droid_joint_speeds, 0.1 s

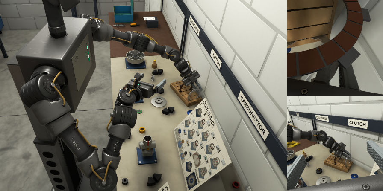R joints 36 24 -38 138 -42 -36 -116, 440 27 438, 45 89 -7, 89 -44 14, 110. L joints 52 38 -60 44 -32 5 9, 734 409 96, 66 -32 -68, 74 45 50, 14. Torso joints 929. Base. Camera 483 -863 1105, -7 75 -65, 99 11 3

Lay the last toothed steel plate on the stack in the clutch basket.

[0.00, 0.00, 0.00, -0.01, 0.00, 0.01, 0.00, 0.00, 0.10, 0.25, 0.12, 0.55, -0.26, -0.29, 0.24, 0.93, 0.000, 0.000, 0.000, 0.00]
